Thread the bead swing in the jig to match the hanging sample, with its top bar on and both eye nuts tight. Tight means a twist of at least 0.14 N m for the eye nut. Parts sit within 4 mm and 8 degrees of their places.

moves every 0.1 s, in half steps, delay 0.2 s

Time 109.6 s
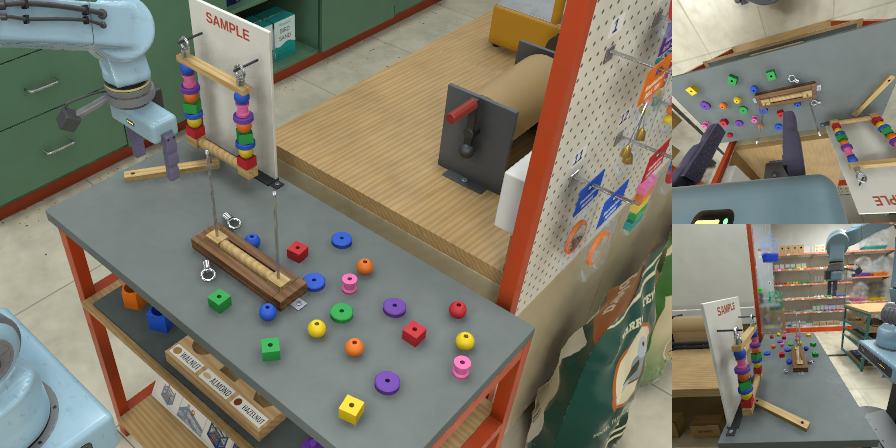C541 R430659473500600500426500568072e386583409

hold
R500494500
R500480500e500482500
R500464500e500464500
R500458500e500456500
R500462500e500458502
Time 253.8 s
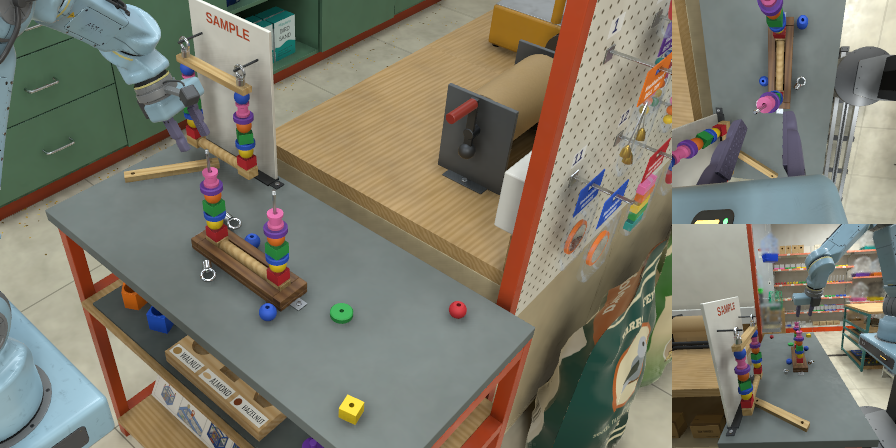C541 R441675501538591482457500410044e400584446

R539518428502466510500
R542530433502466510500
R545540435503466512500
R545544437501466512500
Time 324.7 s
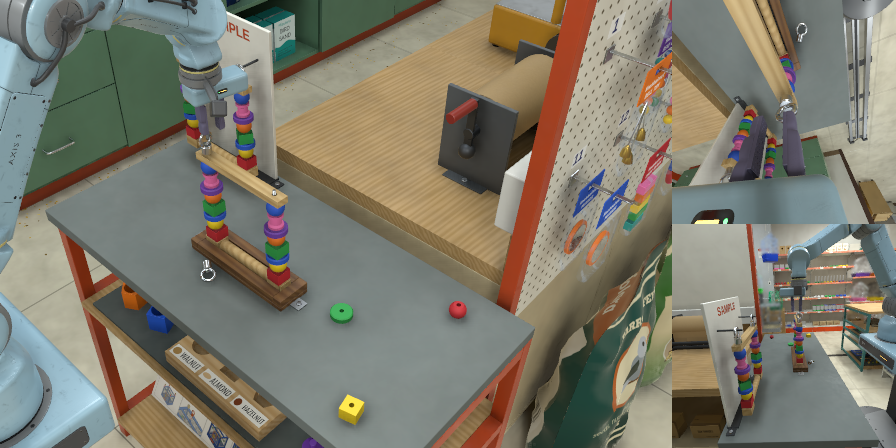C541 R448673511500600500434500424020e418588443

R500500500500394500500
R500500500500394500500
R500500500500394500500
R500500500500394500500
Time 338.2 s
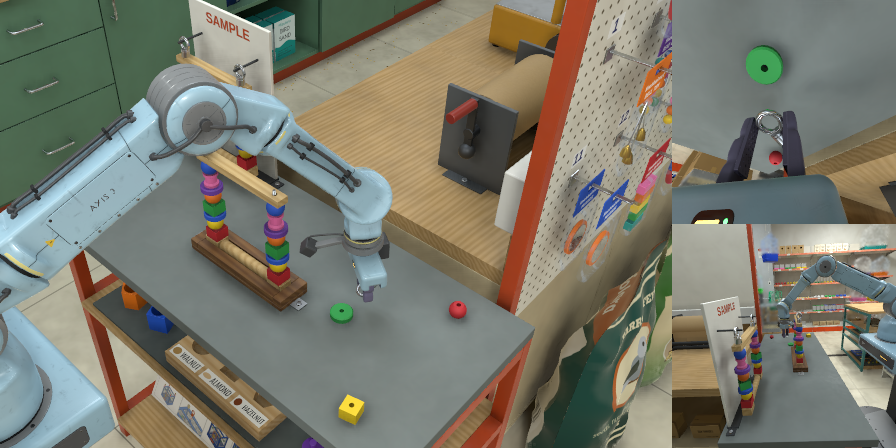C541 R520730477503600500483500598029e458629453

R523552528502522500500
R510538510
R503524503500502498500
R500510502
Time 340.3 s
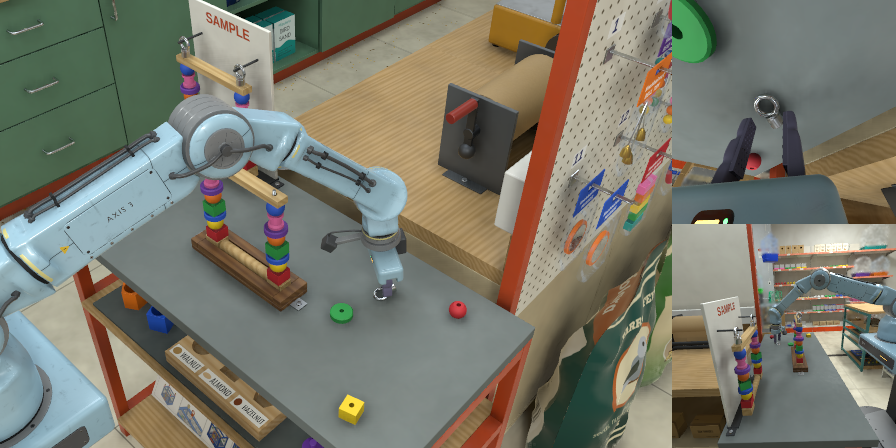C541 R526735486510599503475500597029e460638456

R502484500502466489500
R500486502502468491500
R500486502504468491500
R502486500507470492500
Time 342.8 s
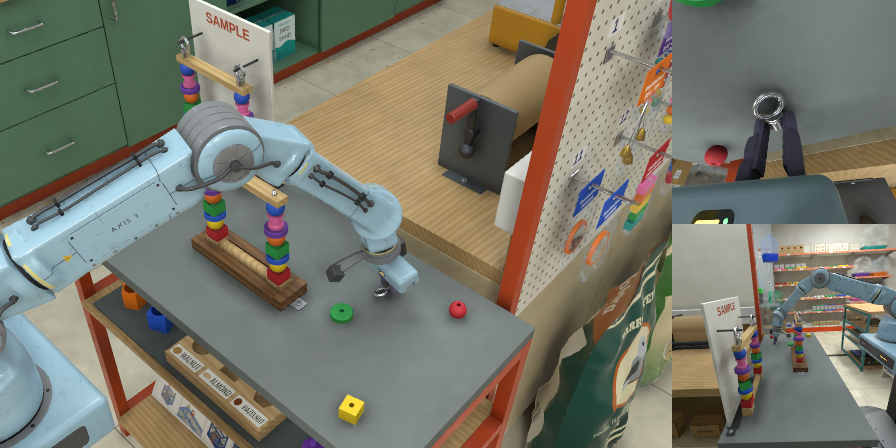C541 R529741486519597513443500582016e464638450

R493444495494510510500
R489448496488518519500
R485450497485522526500
R483448496486524528500
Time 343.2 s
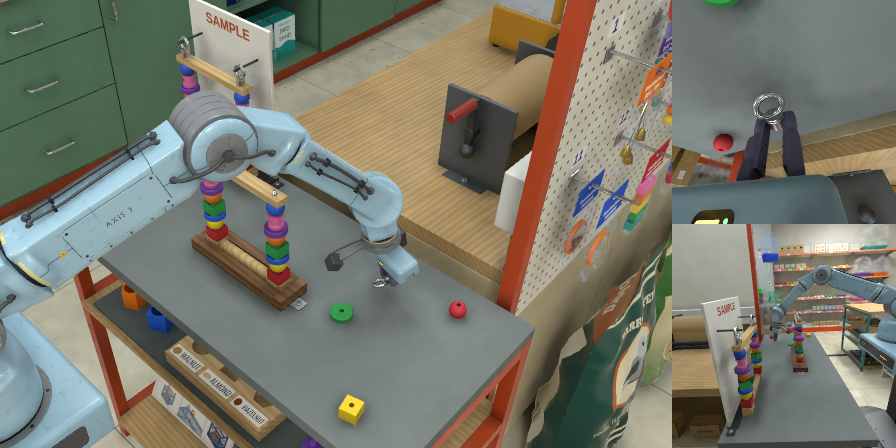C541 R528732486514599509447500585015e461633451

R482450494486524530500
R480452494488522529500
R476452493490522529500
R472452494490524531500
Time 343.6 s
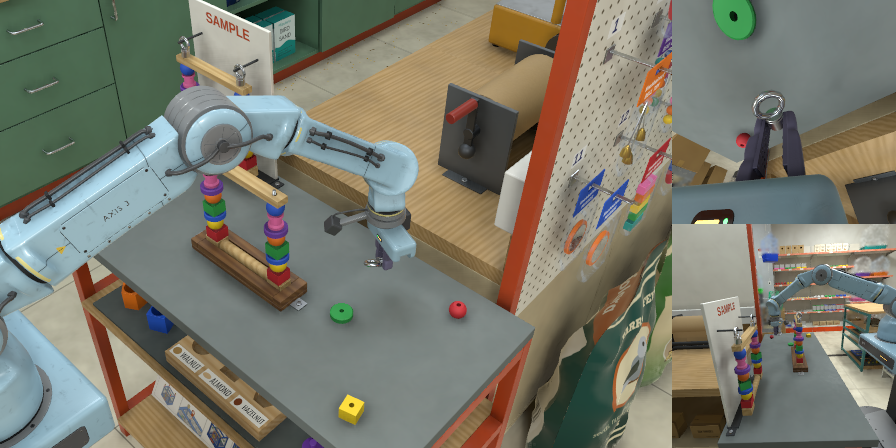C541 R524721485494600497463500593015e461635453

R470454492492524530500
R468456493495522532500
R466456493495522532500
R464458496495524532500
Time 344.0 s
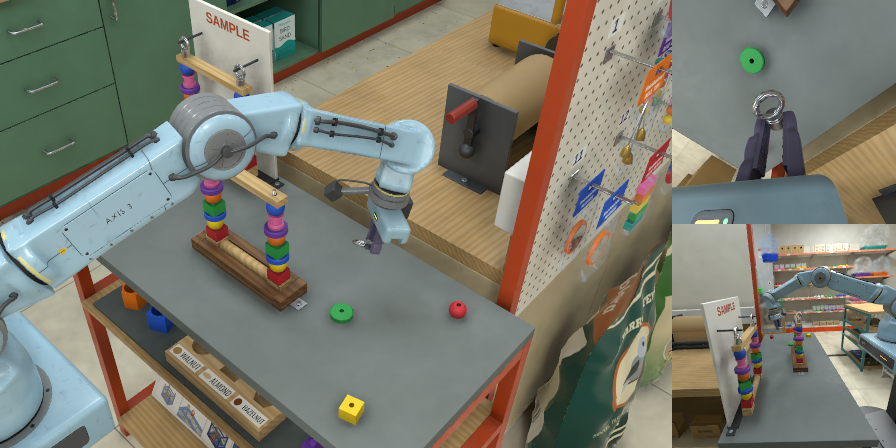C541 R518710483472596494480500598015e462637452

R462458496497524531500
R462456494501522531500
R462458494501522531500
R460458495501524533500
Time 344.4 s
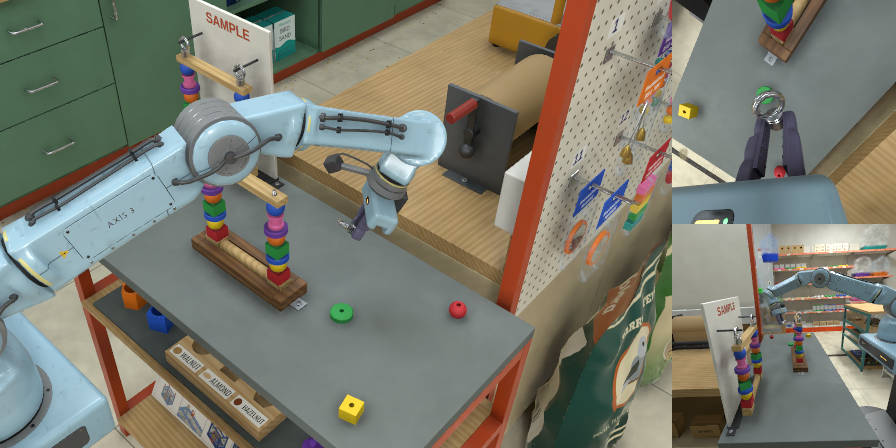C541 R510701482450587499498500600015e464636450

R460460497503522532500
R462458496505522532500
R460460497507522531500
R460460495507524531500
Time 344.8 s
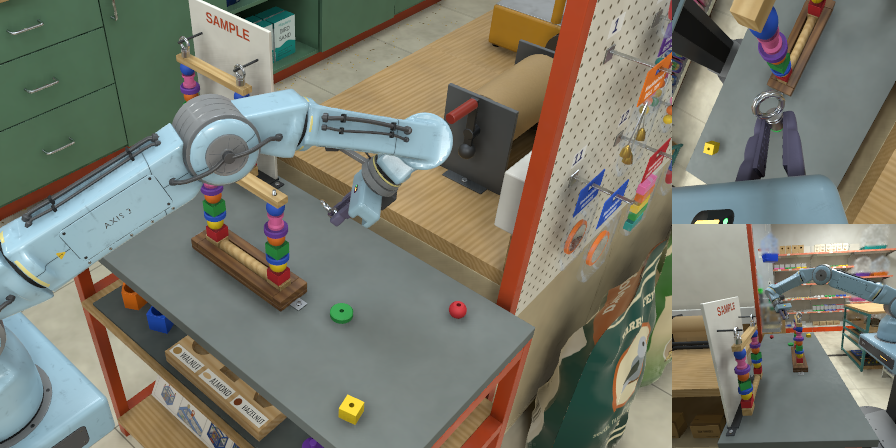C541 R501692481432573510515500599015e464631445

R460458497508524529500
R460458497510522528500
R462460496510522528500
R462462496512522528500
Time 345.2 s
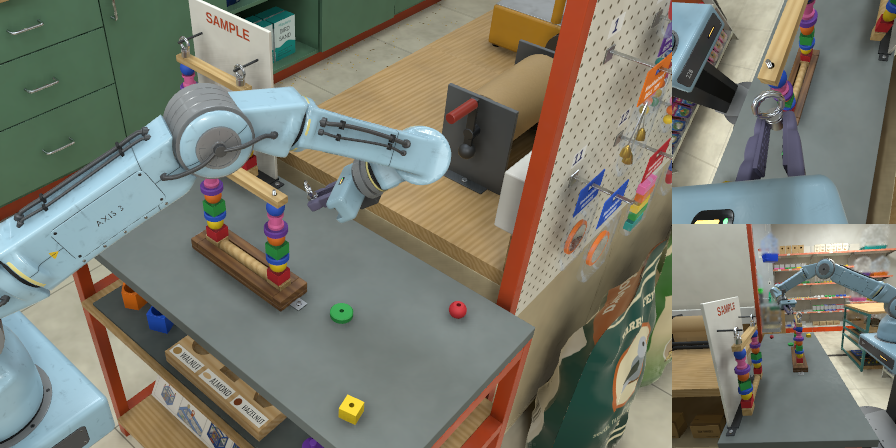C541 R493683481421555527532500595015e462623440

R460462497514522528500
R460464497514524528500
R460468495516524527500
R458474495516522527500
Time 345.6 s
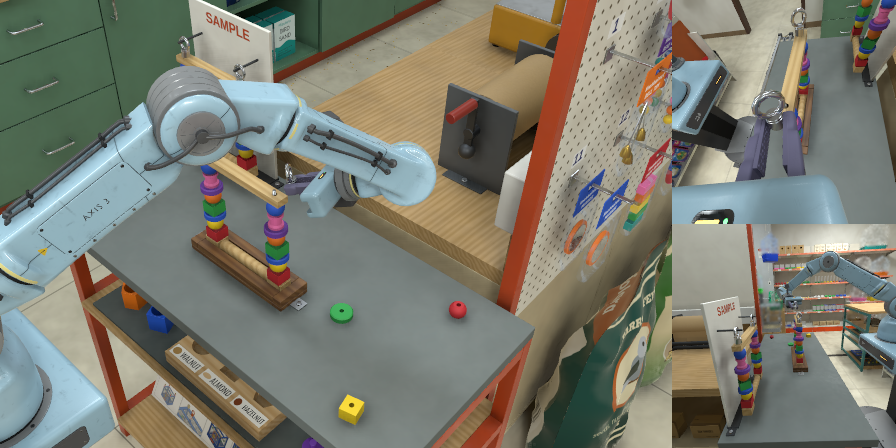C541 R484674480418535545548500588015e458615435

R458492495518522525500
R462510496519522522500e495494497
R472524496517518521500
R483530498514514515500
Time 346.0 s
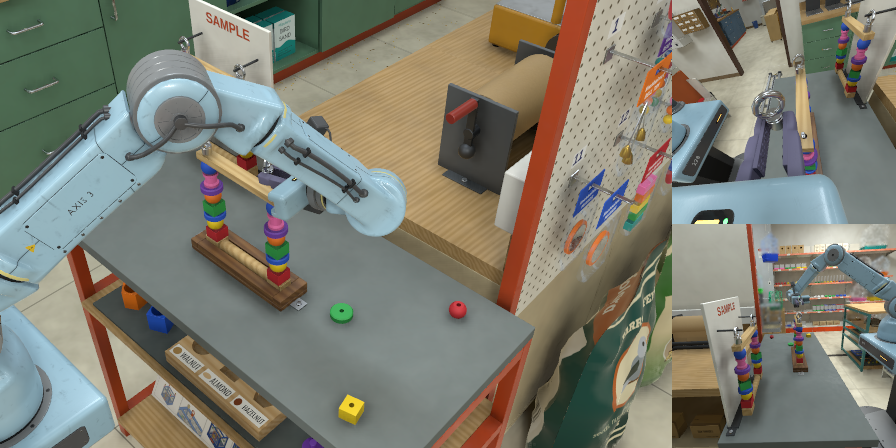C541 R475671479423512563563500578015e455610433

R492526500508508508500
R498514500
R500506500
hold
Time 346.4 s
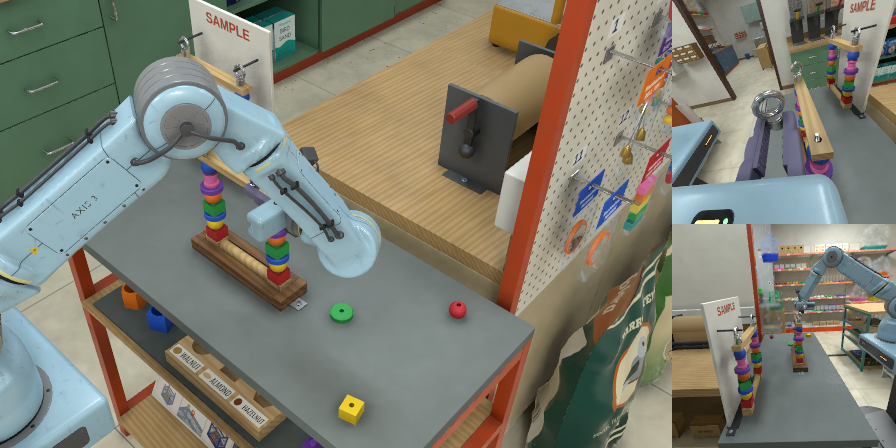C541 R472676479428499570570500572015e458613432

hold
hold
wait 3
R518506515492500492500
R535512529484500483500
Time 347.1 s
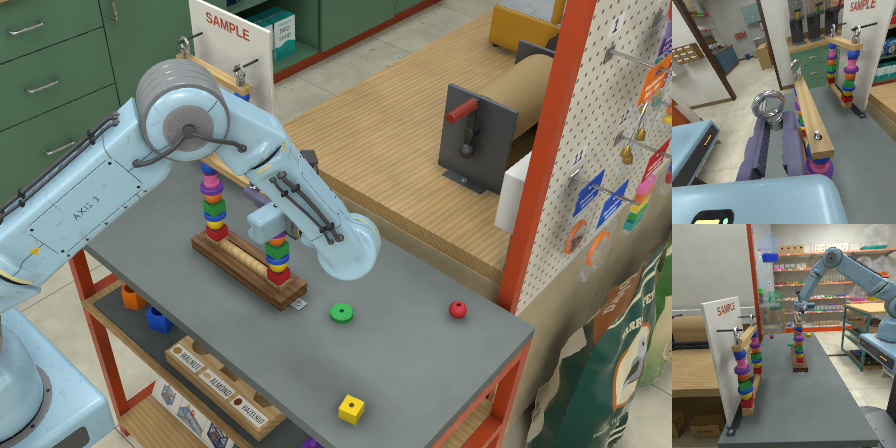C541 R472676479428500570570500572015e458613432

R536516533482500482500
R528516526487502487500
R516514515492502492500
R506512507
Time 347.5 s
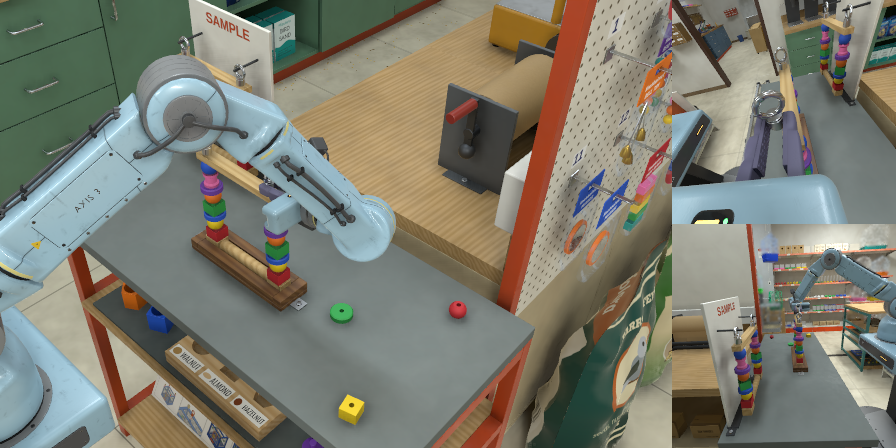C541 R479679484429516569570500572015e456616440

R497508503
R495508503
R496510501
R502512498500502500500
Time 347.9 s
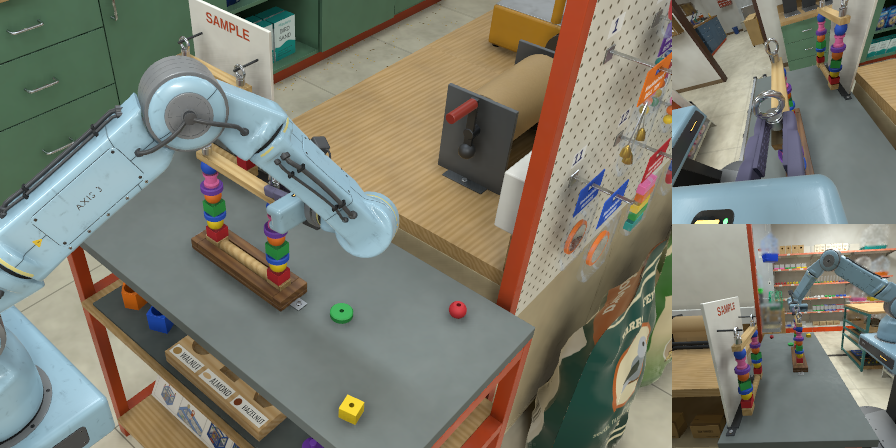C541 R479682486430518569570500571015e456617442

R502510500500516500500
R502504500500530500500
R502504500500538500500
R502504500500538500500e471482525
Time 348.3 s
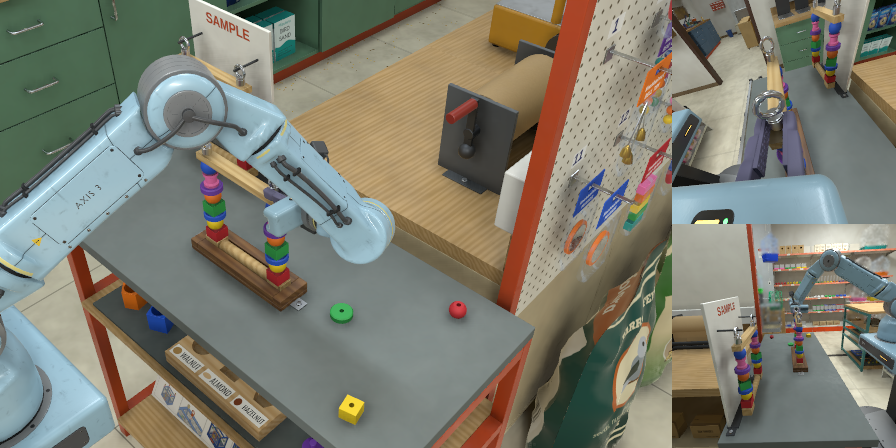C541 R479683485438517576578500563015e454615443

R502504498500530500500
R502504500500518500500
R500504500500510500500
hold
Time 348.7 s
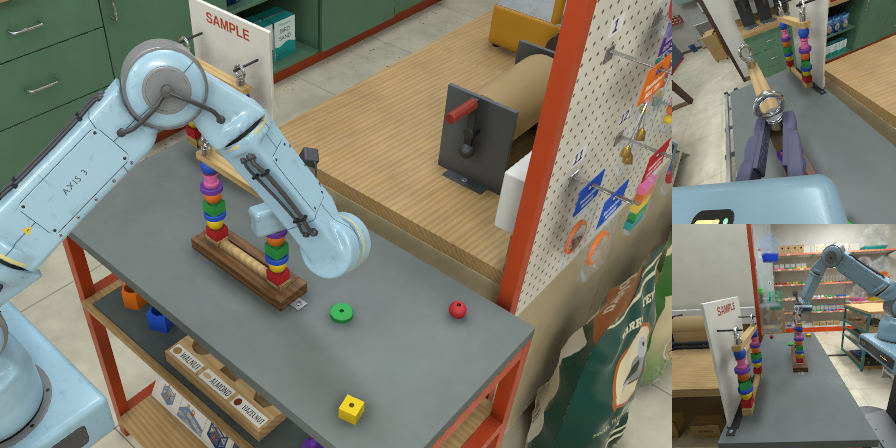C541 R480683485456517588590500544015e449612446

hold
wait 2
R500498500
R500492500
hold
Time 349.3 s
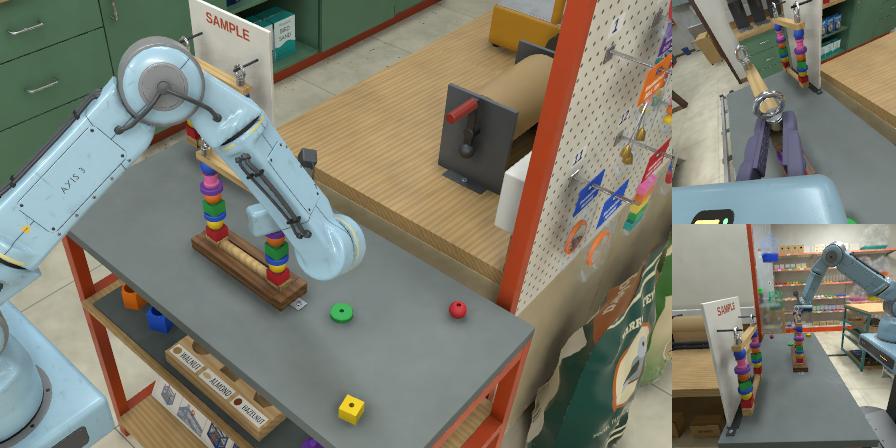C541 R480683485457517589590500543015e449612447

R500494500
hold
hold
hold
R500502498
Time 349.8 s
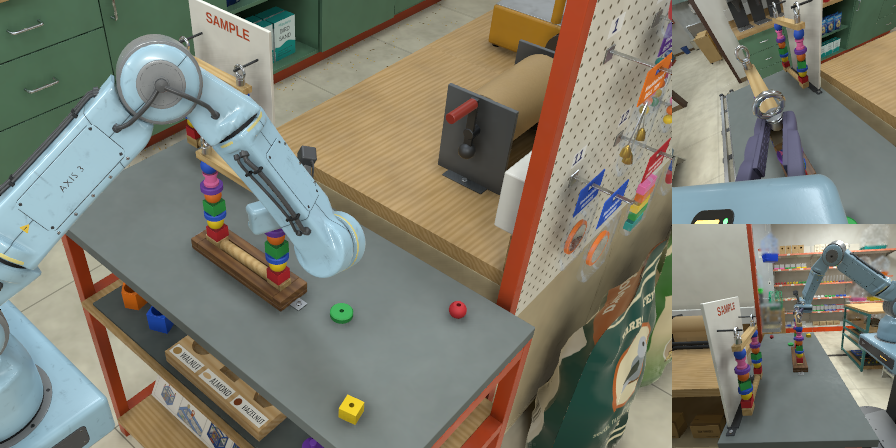C541 R480682485457518589590500543015e448611447

R500506498500500500511
hold
R500502500
hold
R500502500
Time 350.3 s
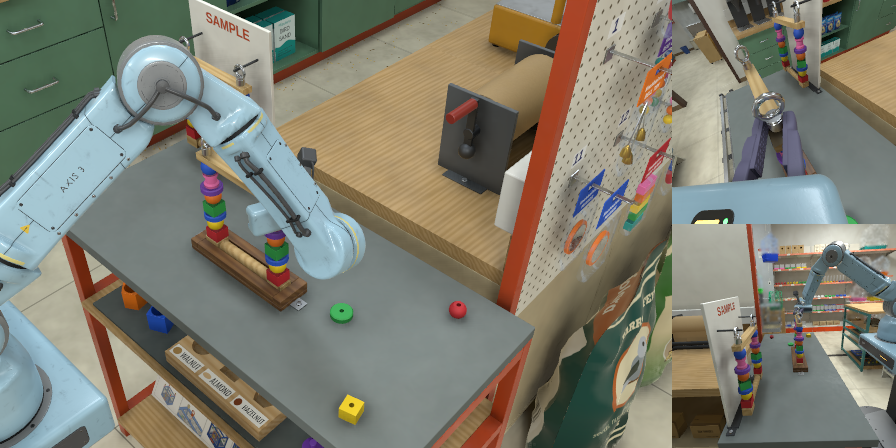C541 R480682485458518589590500543027e449611447

R506502499
R511498493498500500500
R515490482487496495500
R516480472475494487500
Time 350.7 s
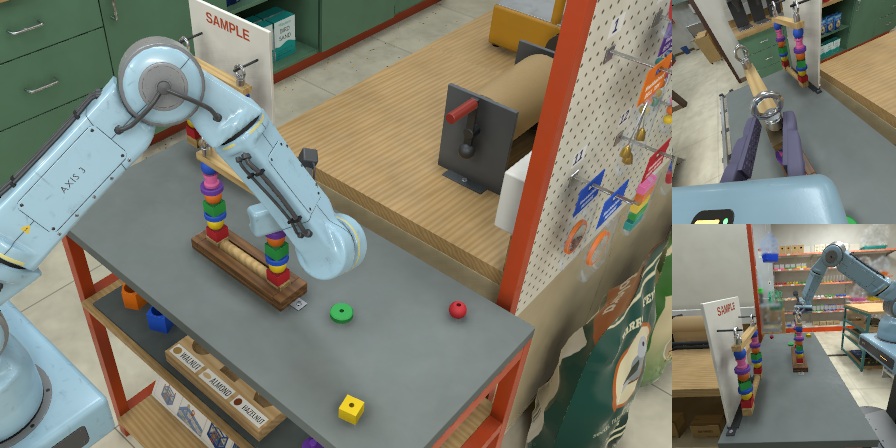C541 R481683485457518589590500543027e449612446

R509474477467492483500
R504474489465492481500
R502472498467492481500
R500470500467492483500
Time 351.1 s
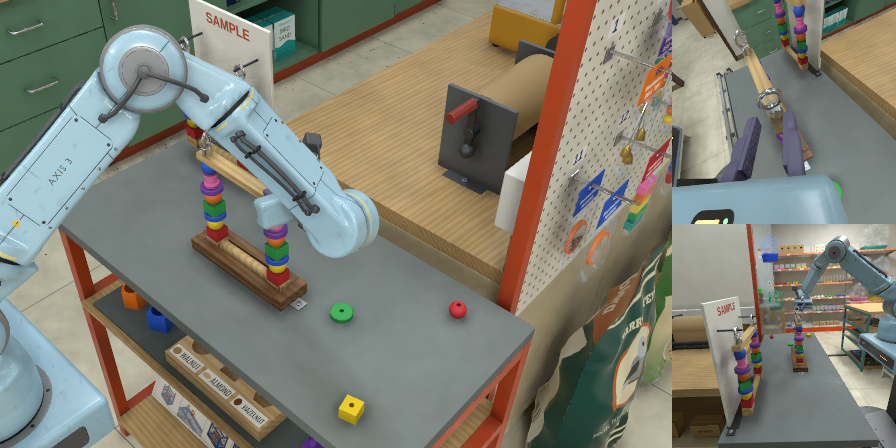C541 R483678480456542580588500548027e442606448

R498470502467492483500
R497474505469492480500
R497480505469492480500e451486529
R495484507469492480500
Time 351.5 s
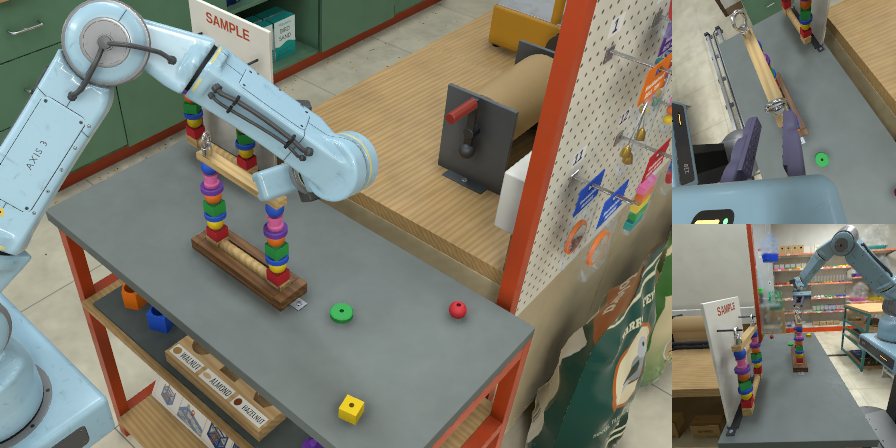C541 R483671480459565564584500553027e431601452

R494492511469492480500
R492496510470492478493
R492500510470492478500
R492502510470492478500
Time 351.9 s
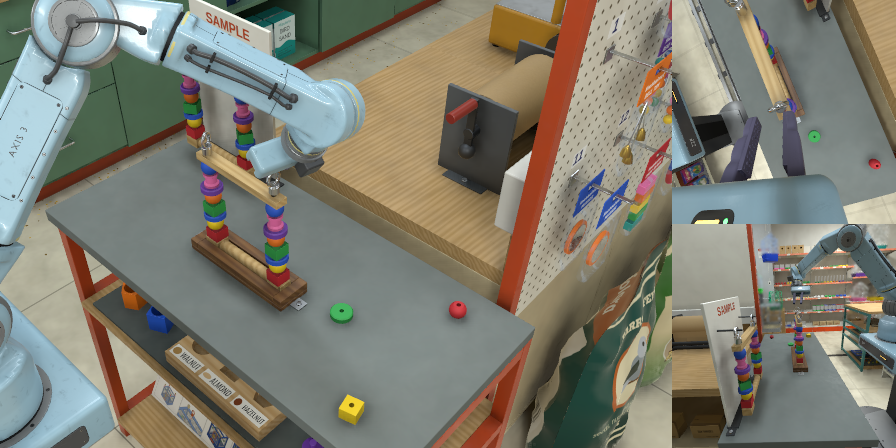C541 R482669482468583545581500559026e421599459

R494504510470492478500
R495504507470494478500
R497504505472494477500e453516537
R497504505472492475500
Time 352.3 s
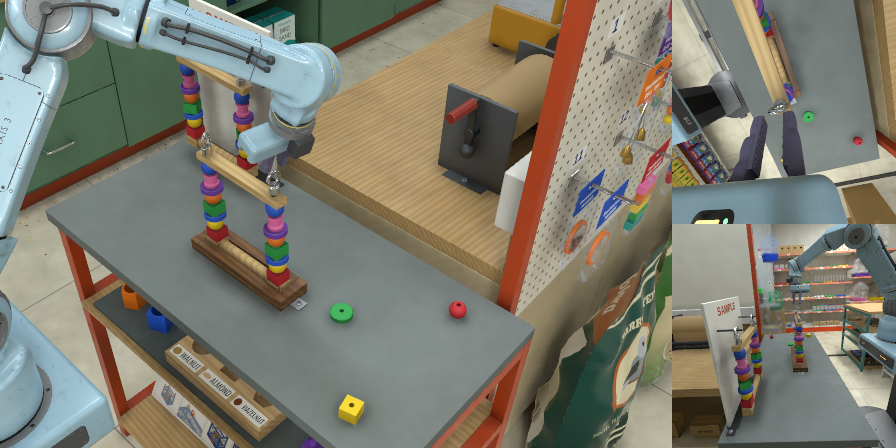C541 R480670484481595523578500563020e412600465

R497504505472492475500
R498504502474486477500
R498504500484458485500
R496502499495428495500
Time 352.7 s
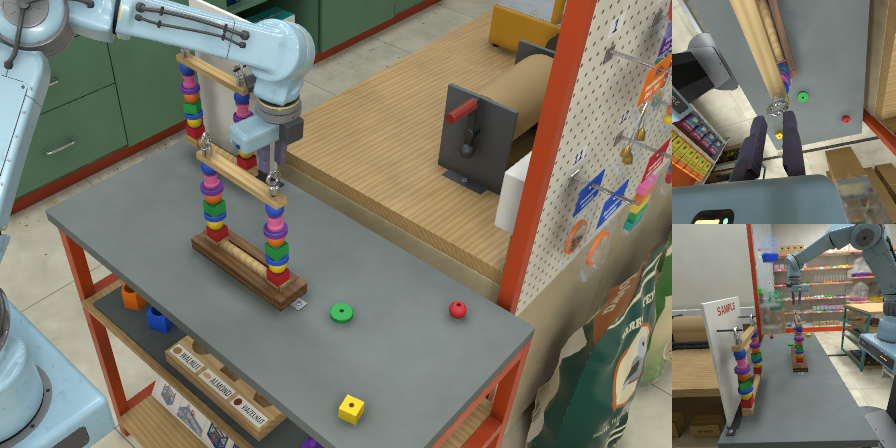C541 R480670485498600503572500569020e402603473

R497500497500412498500
R496500499500410500500e511470465
R494500501500410500500
R496500501500410500500
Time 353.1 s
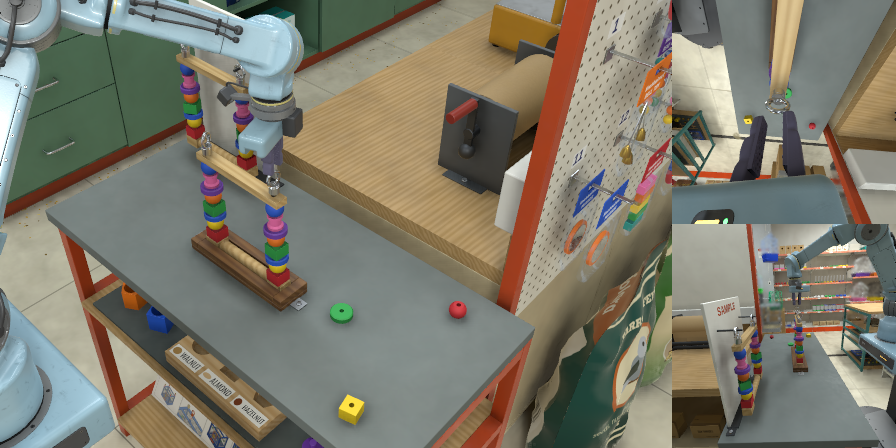C541 R479671484500600500521500598020e403598466

R496498499500410500500
R496498501500410500500
R496500501500410500500e512484471
R496500499500416500500
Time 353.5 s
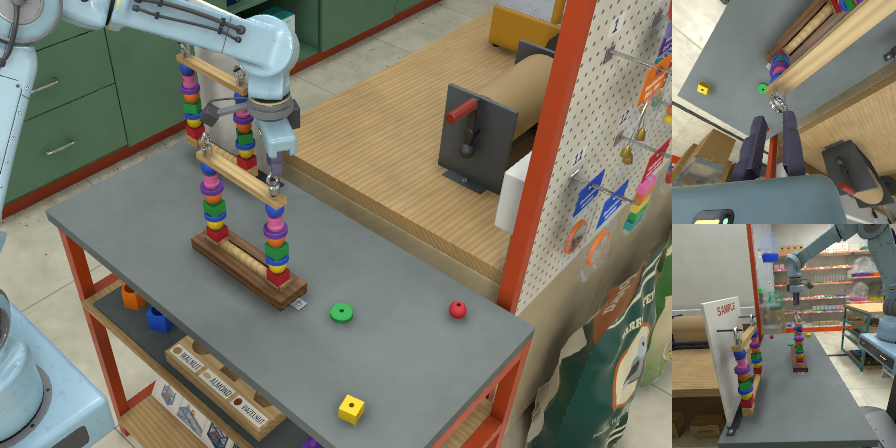C541 R478671485500600500454500589020e406592458

R498500500500446500500
hold
hold
hold
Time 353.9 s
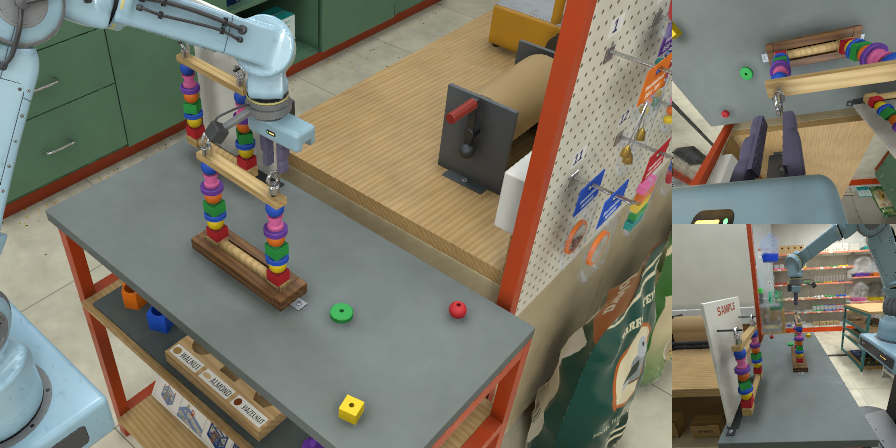C541 R478671485500600500422500563020e408590454

hold
R496522499
R494542499
R499536496
R507516492500506500480
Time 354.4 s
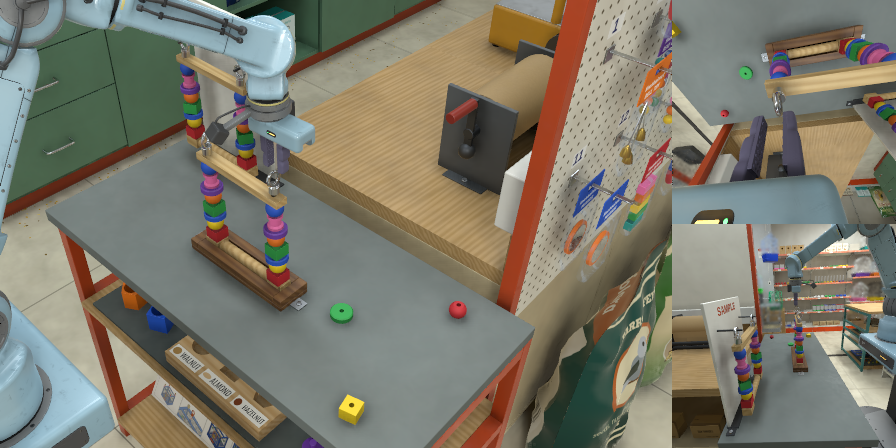C541 R477674484500600500423500564020e408591455

R507504494500544500500
R504500501500584500500e483518534
R503500503500602500500
R502500502500606500500
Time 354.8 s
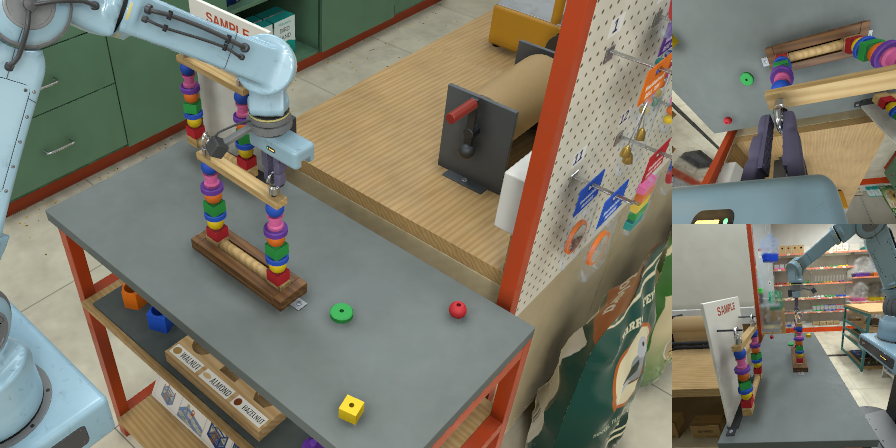C541 R478677484500600500439500579006e407594459

R502502500500608500500
R502502500500608500500e480534548
R504502499500606500500
R504502499500606500500
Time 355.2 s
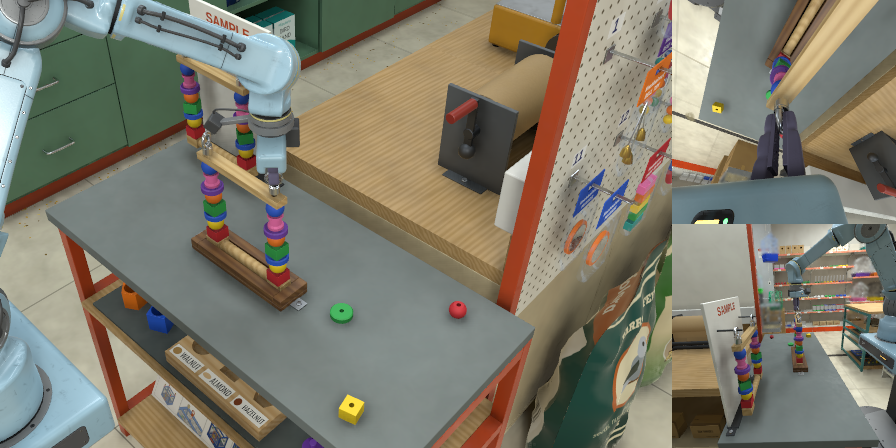C541 R479677484500600500514500599005e403599468

R502502500500606500500e486546546
R502502498500606500500
R502502498500606500500
R502502498500608500500e492554547
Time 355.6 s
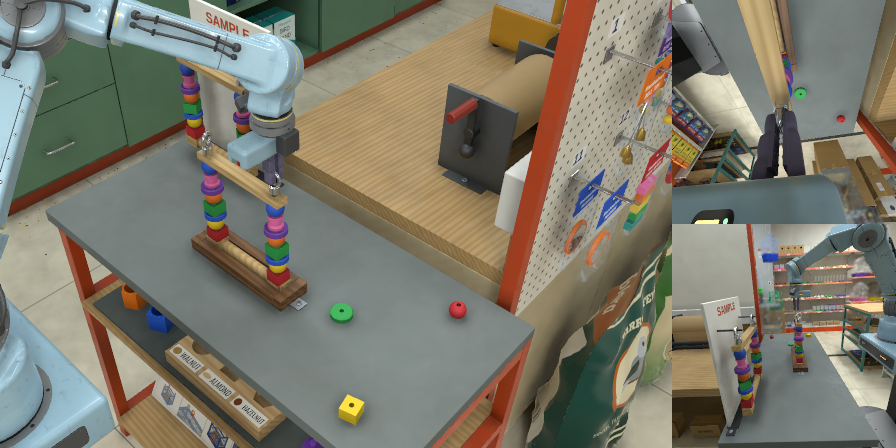C541 R479677483500600500581500559005e400609478

R499502496500608500500
R499502496500606500500
R499502496500606500500e500562539
R500502498500606500500
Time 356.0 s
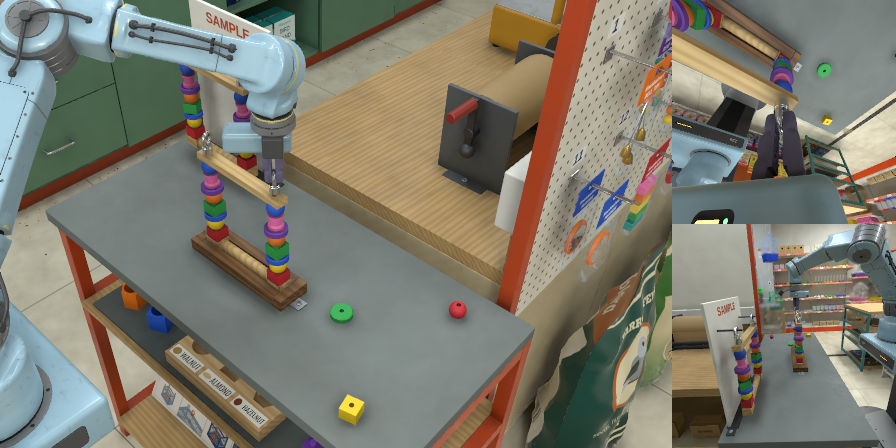C541 R479677483500600500598500482005e398620487

R499502496500606500500
R497504497500598500500
R500502498500560500500
R500502500500522500500
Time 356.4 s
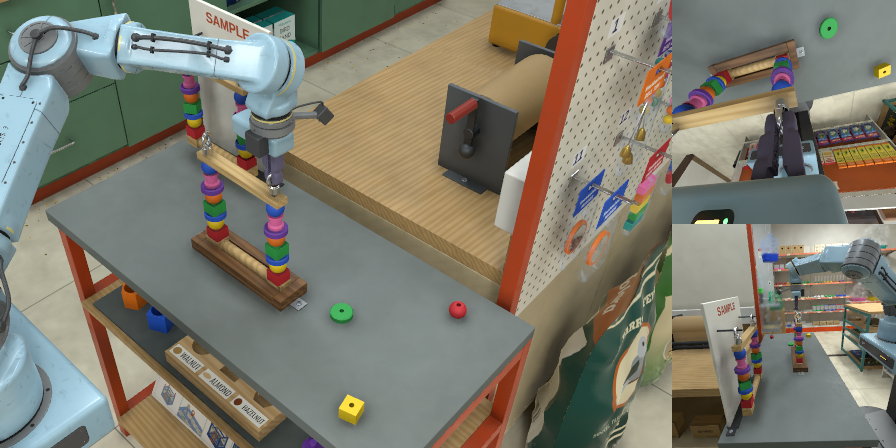C541 R479677482500600500556500417005e399633494

hold
hold
R502502500500500500514
hold
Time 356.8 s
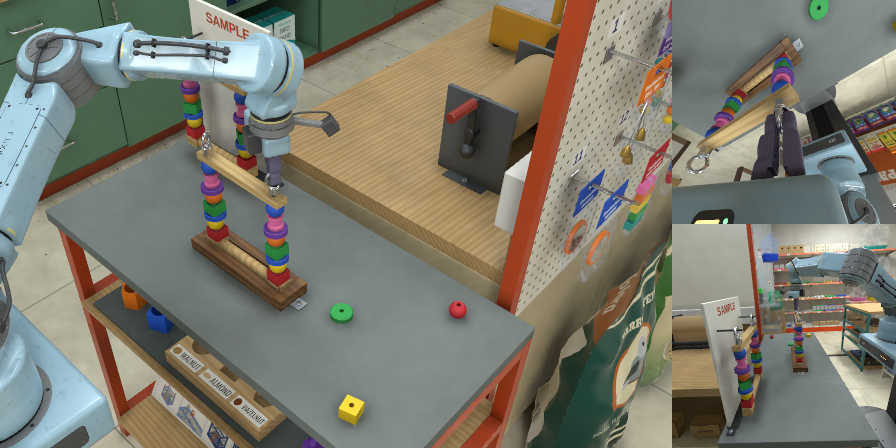C541 R479677482500600500540500408005e399635495

hold
hold
R500498498500496500500
R503480495500484500500
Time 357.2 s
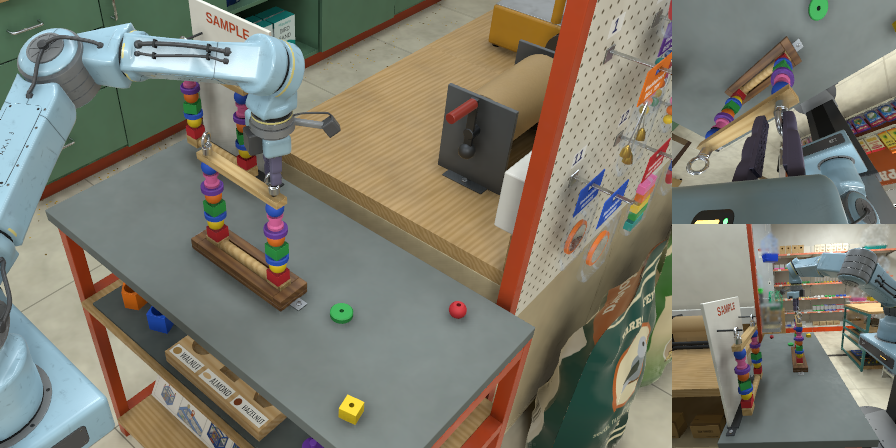C541 R479677482500600500540500408020e399635495

R506464490500466500500
R504470491500434500500e498446472
R502488498500408500500e495444468
R498498502500396500500e494440464
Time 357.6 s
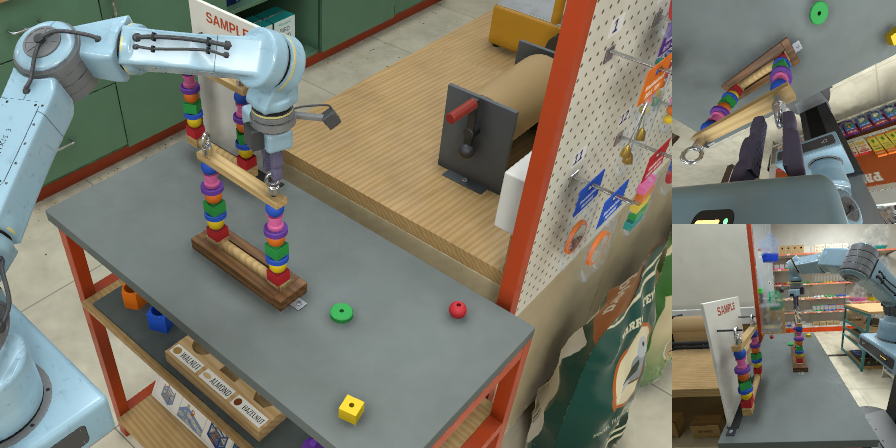C541 R480673481500600500556500417020e399627491

R500500500500392500500
R500500500500394500500
R500500500500394500500
R500498500500394500500e506448456
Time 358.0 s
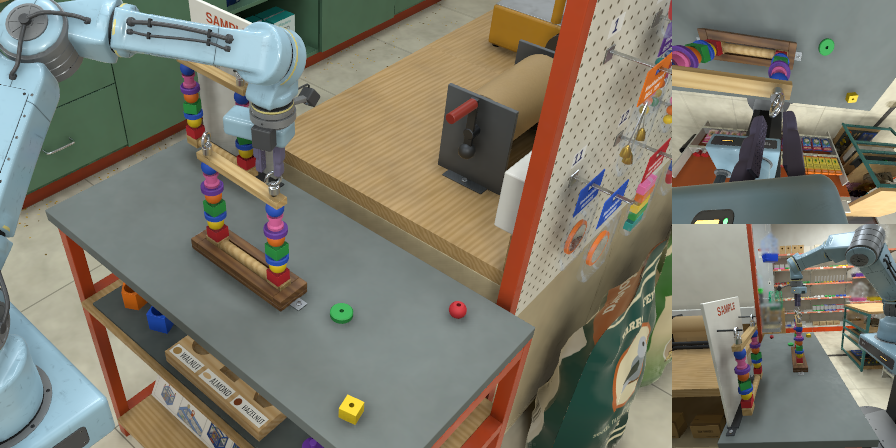C541 R480672481500600500598500481020e399614482

R500498500500394500500
R500500500500394500500
R500500498500396500500
R500498500500394500500e515464456
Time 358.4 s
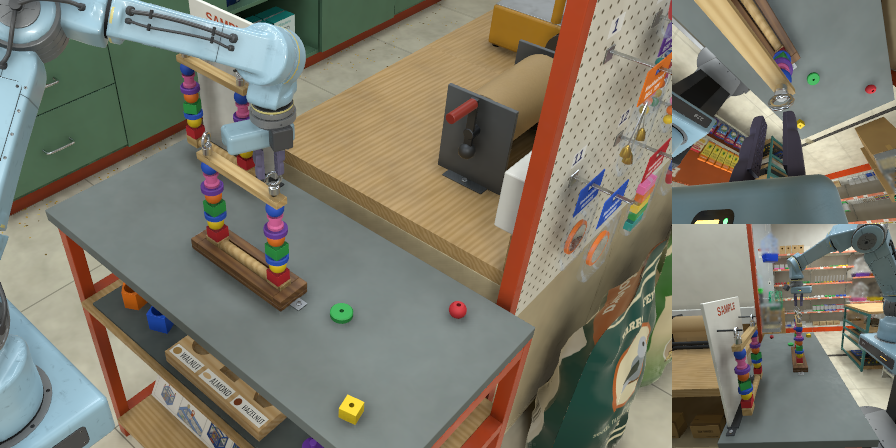C541 R480672481500600500582500557020e401602472

R500498502500394500500
R500500500500394500500
R500500498500396500500
R500500500500394498500
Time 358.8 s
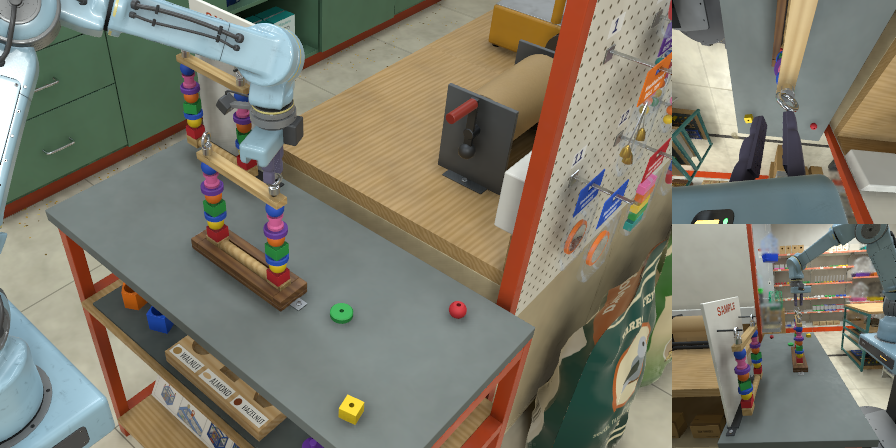C541 R480672481500600500516500599020e405595462

R498500500500394498500e515482468
R498500498500394500500
R500500500500396500500
R502498500500394500500
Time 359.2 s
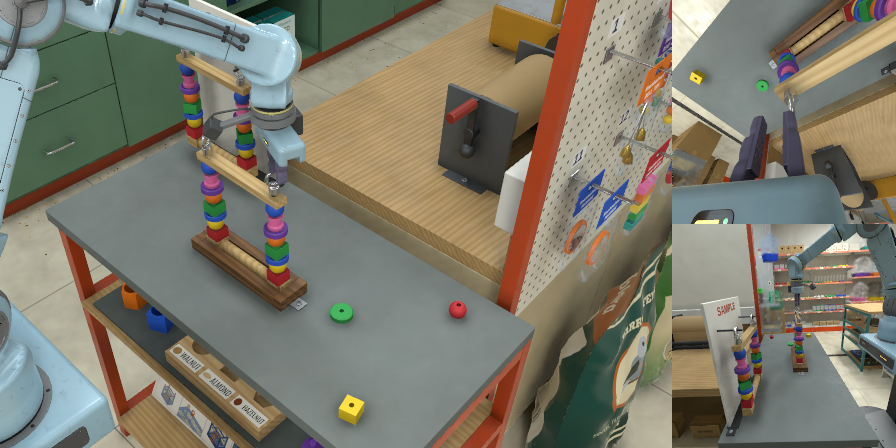C541 R479672481500600500440500580020e409590454

R500498500500394500500
R498500500500394500500
R500500498500396498500e512494479
R500500500500396498500
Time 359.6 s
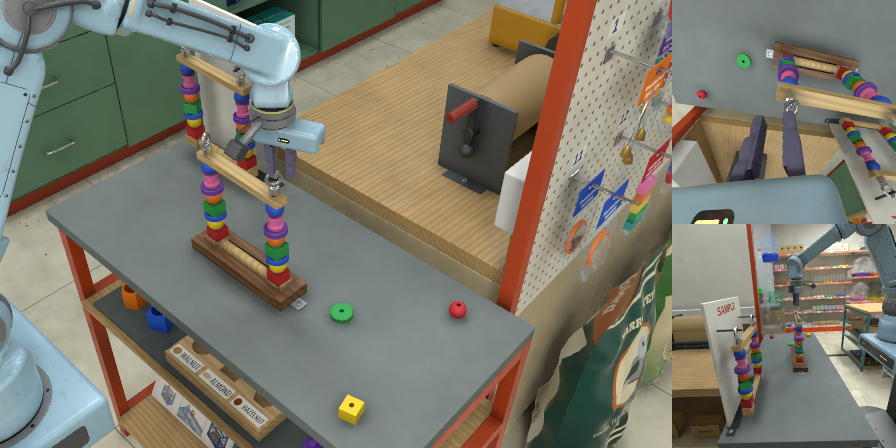C541 R479672481500600500401500512020e413588447

R498500500500394500500
R500500498500394500500
R502500498500392500500
R500500500500392500500
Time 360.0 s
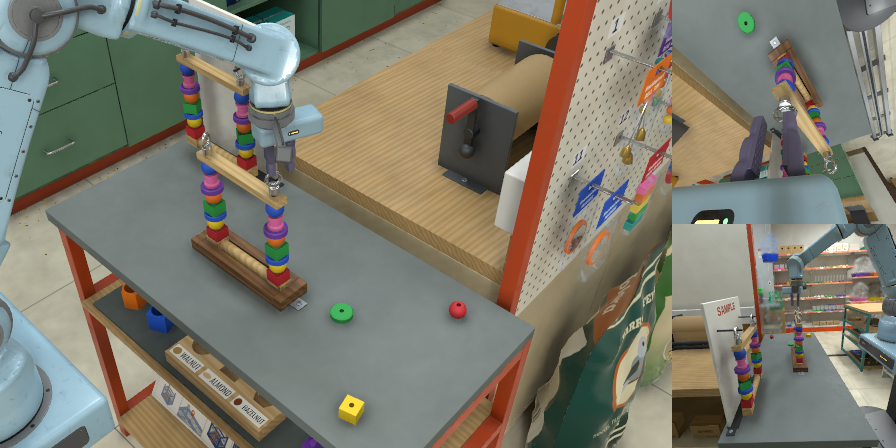C541 R479672481500600500421500438020e416587442

R500500500500400500500
R500500500500428500500e507498492
R500500500500456500500
R498500502500468500500
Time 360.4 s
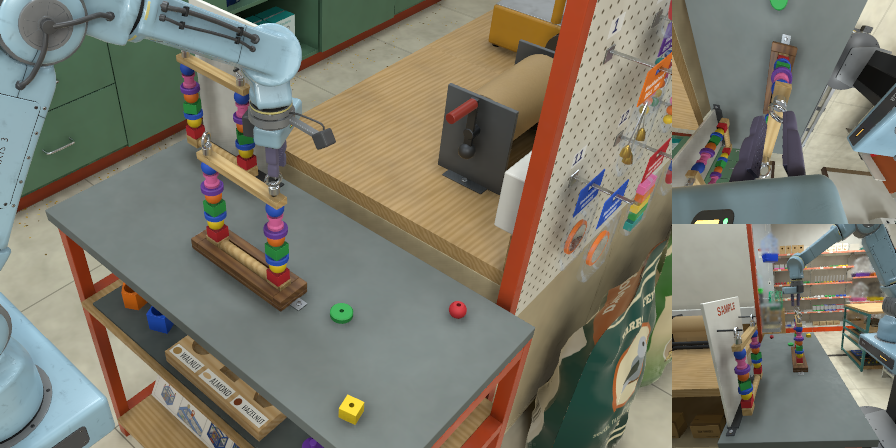C541 R479672481500600500486500401020e419586438

R500500500500470500500
R500500500500472500500
R500500498500472500500e516500482
R500502498498470502500e531502464
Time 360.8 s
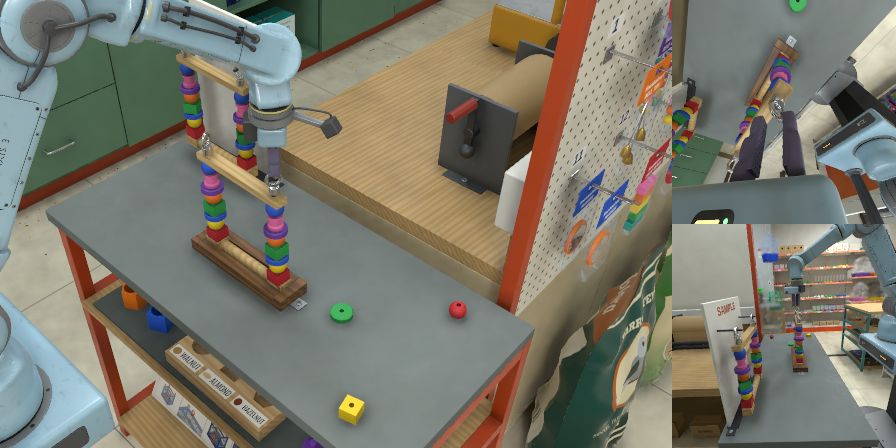C541 R479672481501600500511500401020e420586437

R503514497498470500500e546508457
R504530501500468500500e554514457
R499526506502476500500e543514470
R496516511502492500480e524510487
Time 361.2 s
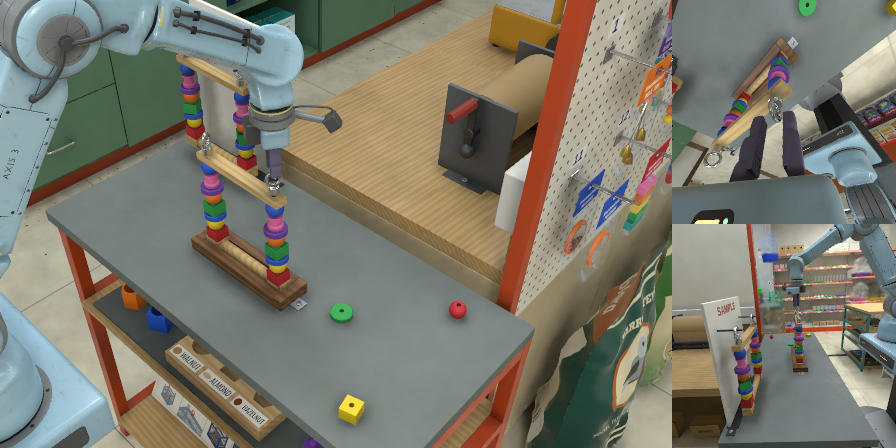C541 R480675481500600499536499407020e428588429

R494506510500530500500
R495502505500572500500
R496500501500598500500
R496500499500606500500
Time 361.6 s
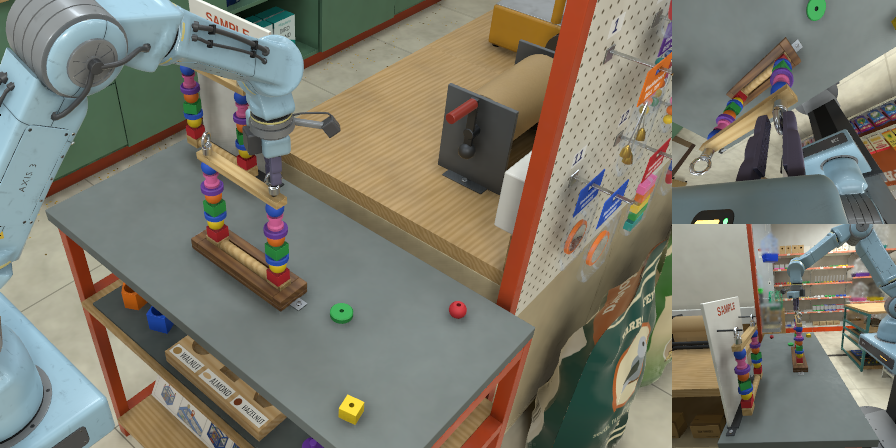C541 R479678482500600500525500403006e430589428

R496500501502606500500
R497500503502604500500
R497500503500604500500
R497500505500604500500
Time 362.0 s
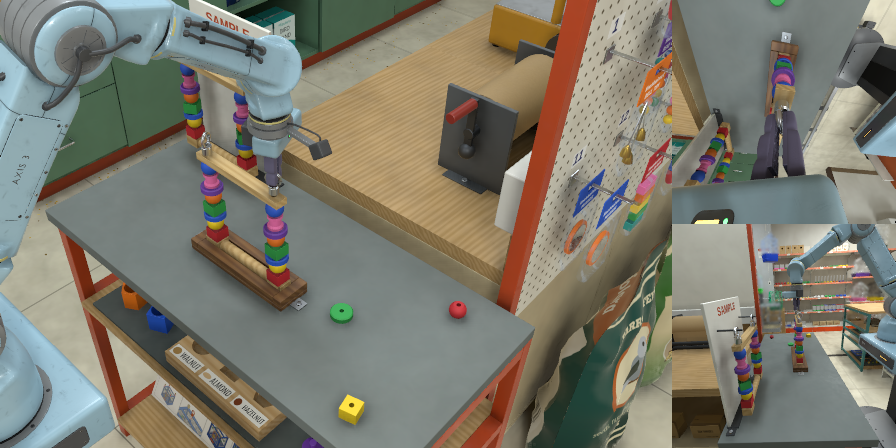C541 R478678482500600500449500414005e426588432

R499500504500604500500
R499500504500604500500
R498500502500604500500
R500500502502606500500
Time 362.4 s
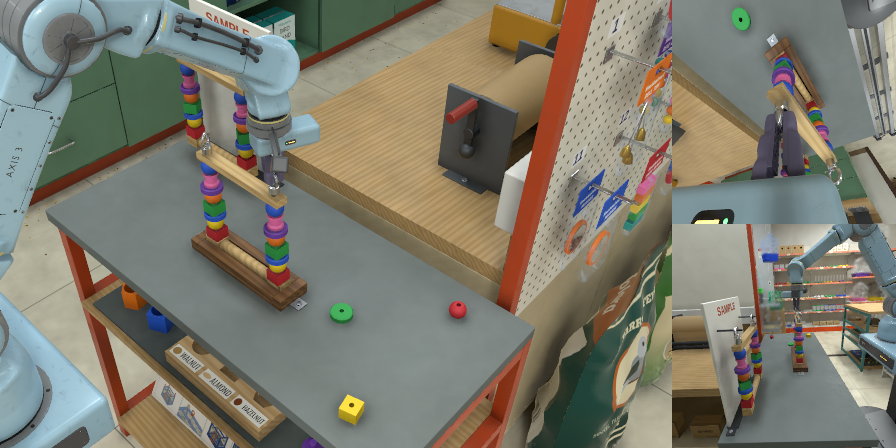C541 R478678483500600500403500474005e423588436

R501500504502604500500
R503500503500604500500
R503500503500604500500
R502500502500604500500
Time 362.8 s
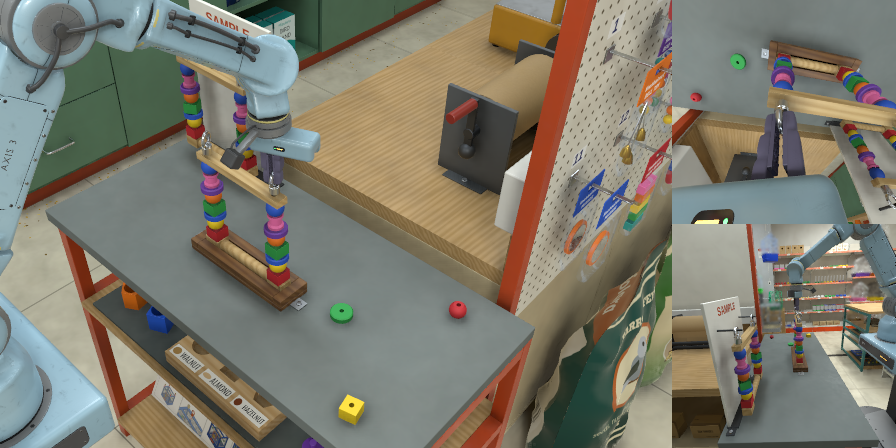C541 R478678483500600500414500551005e420588441

R504500501502604500500
R504500501502604500500
R504502499500604500500e482508531
R504502499500604500500
